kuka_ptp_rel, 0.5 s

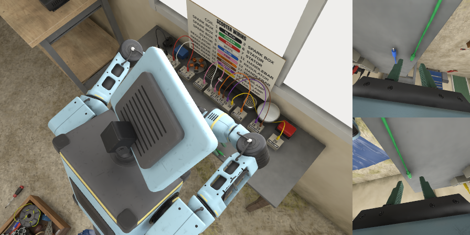R joints 111 5 -119 97 88 -102 3, 398 -120 39, 0 -65 -76, 100 -1 0, 44. L joints 114 24 -125 110 79 -99 -1, 397 246 38, -1 66 -75, -100 -1 0, 44. Torso joints 449. Base. Camera 85 -299 1189, 23 35 -91, 70 -71 -10

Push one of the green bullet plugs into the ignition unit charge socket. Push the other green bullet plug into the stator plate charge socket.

R: PTP_REL {A1 -0.99, A2 1.14, A3 -0.82, A4 0.57, A5 -1.31, A6 1.17, A7 -0.08}
R: GRIP(17.6)
L: PTP_REL {A1 -1.03, A2 0.88, A3 -1.14, A4 0.24, A5 -2.49, A6 1.39, A7 -0.50}
L: GRIP(17.6)
